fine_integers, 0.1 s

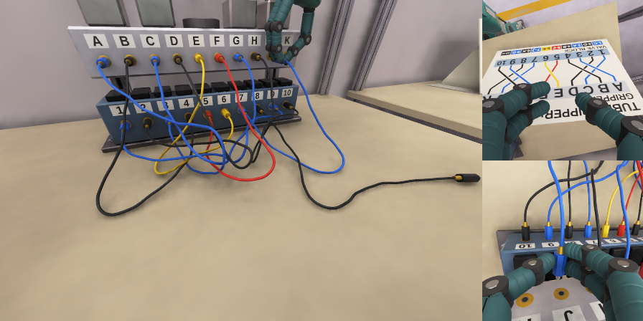R 566 -260 170, 3 26 -97, -11 96 25, 7, tips 0 -16 145, 12 9 146, -12 8 146. L 264 454 362, -1 1 -100, 30 95 1, 27, tips 0 22 146, 12 -21 147, -12 -21 147. Base. Head -20 35. Camera 190 -30 199, 77 -28 -58, -34 -94 0
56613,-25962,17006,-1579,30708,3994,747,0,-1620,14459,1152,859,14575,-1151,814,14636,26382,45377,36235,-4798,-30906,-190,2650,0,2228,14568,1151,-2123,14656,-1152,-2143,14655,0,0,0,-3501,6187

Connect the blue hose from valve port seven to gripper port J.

56968,-25879,17106,-1727,30638,3936,0,0,-426,13964,1152,46,14254,-1152,-196,14226,26410,45358,36229,-4799,-30906,-189,2661,0,2159,14564,1151,-2057,14646,-1152,-2155,14649,5,2,1,-3508,6185
